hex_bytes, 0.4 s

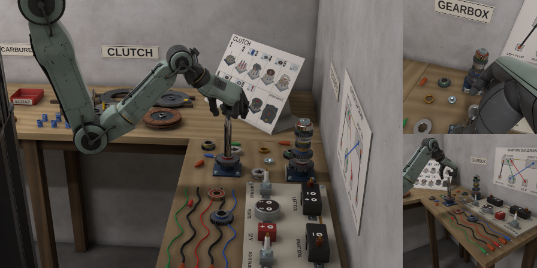R 85 707 1658, 12 91 39, 96 -1 -27, 45, tips 20 12 149, 20 99 150, 8 52 89, -14 48 79. Base. Camera 1786, 0 42 91, 100 1 0

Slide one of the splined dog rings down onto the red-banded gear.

B3D75BA2C69B817B24A288017ED80180081C8018007FF810800800800800800800
